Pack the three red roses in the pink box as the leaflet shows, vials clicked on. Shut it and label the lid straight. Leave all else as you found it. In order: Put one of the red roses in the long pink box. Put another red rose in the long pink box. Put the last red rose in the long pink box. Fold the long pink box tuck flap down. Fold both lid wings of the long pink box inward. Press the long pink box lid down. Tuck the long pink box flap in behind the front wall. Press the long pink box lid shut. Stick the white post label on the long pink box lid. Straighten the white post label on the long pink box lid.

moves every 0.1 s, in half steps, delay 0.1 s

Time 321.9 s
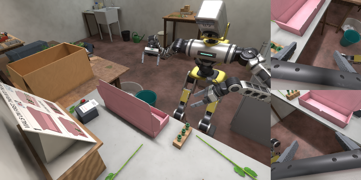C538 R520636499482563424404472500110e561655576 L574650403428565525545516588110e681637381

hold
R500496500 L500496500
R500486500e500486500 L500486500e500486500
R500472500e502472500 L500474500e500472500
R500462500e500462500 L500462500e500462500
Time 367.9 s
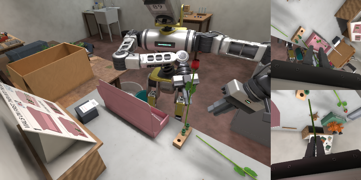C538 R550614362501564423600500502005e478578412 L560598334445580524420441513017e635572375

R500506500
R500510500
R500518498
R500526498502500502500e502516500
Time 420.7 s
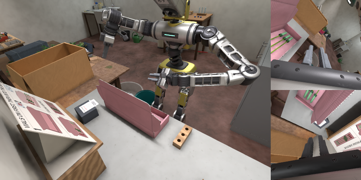C538 R449585440462592496497495400017e454548511 L514618427415514550531437571030e631603394

R484520506483564474500e494512506 L512470426540440497500
R486520506485564474513e496508504 L512474426540440493500
R486518506487564476500 L512476426538440491500
R486518506489564476500 L512478426538442489500
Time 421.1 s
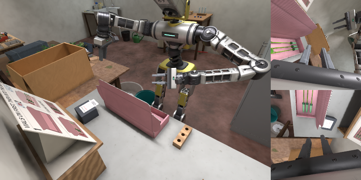C538 R446588442478598500454489412030e453550512 L517613413402510515501419559030e642598398

R486520504489564474500 L512482428540444485500
R486520504491564474500 L512486428541444481500
R488518504495566474500 L514492430539448475500
R488518502497566472500 L514498434541454473500
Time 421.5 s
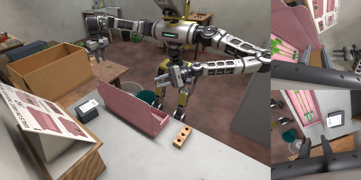C538 R443592442498600500416498446030e451555512 L520609397406525479470408525030e643587396

R488518502499564472500 L512502436543458471500
R488518502501564472500 L512506438545460469500
R488518502503566470500 L512510440549464469500
R488518500505566470500 L510516442551470469500
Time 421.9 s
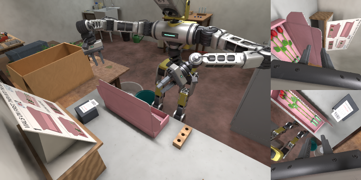C538 R440597443523597495403523501030e450559512 L523611381426558467447419476030e637581392

R488518500507564468500 L507522444555474467500
R488518500509562468500 L507526446559478468500
R488518500511562468500 L503534450561486470500
R490518498513562466500 L499540452563492474500
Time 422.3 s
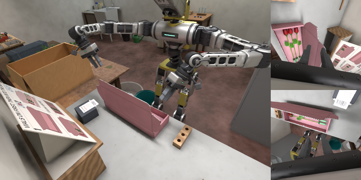C538 R438601443542590486423543547030e449564513 L524618369447584491437453438030e626578388

R488518498515560466500 L497542458559496480500
R488518498517558466500 L495540466548498483500
R490518498519558464500 L497530476532500489500
R488516498519558462500e496516500 L496520486520500497500
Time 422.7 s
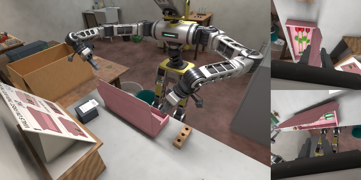C538 R435605442556579475466549580030e448569513 L523625363456588519434483427030e613581385

R488516496519556462500 L498510492
R490518496521556463500
R490518496523554461500
R488518496523554459500 L500500500500500498500
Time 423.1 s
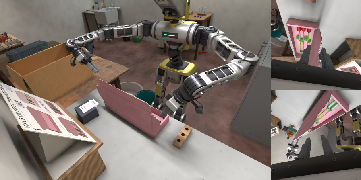C538 R433608441564568463511540591030e447573514 L523626362456587521434484427030e611582385

R486520494523554457500
R486520494521552457500
R488518494519546462500
R490514496517538468500
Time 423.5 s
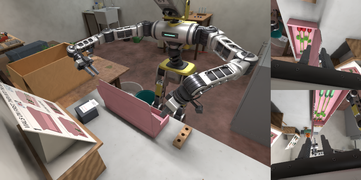C538 R430613440565555448555514583030e446579518 L523626362456587521434485427030e611582385

R494510496513526476500
R496506498508516484500
hold
hold
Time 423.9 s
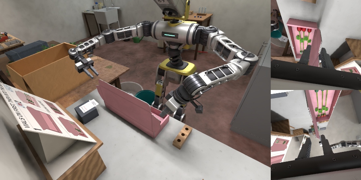C538 R429614439564550442567500574030e446581520 L523626362456587521434485427030e611582385

hold
R504504496
R508508492
R516512486
